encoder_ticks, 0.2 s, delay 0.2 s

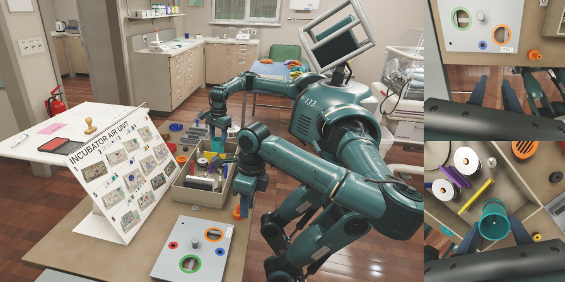R joints 89 34 -87 104 90 -92 19, 437 -110 97, -1 0 -100, 78 -63 -1, 55. L joints 94 89 -81 123 -82 101 -166, 327 390 153, 0 -1 -100, -34 -94 1, 30. Torso joints 372. Base. Camera 377 952 630, 7 -89 -45, -100 -9 2
3063,2435,1052,3235,3075,1000,2266,55,3118,3066,1127,3444,1110,3195,162,30,372,0,0,2048

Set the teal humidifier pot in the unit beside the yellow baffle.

3046,2438,1057,3239,3058,1005,2263,49,3115,3067,1124,3446,1107,3189,162,30,375,0,0,2048
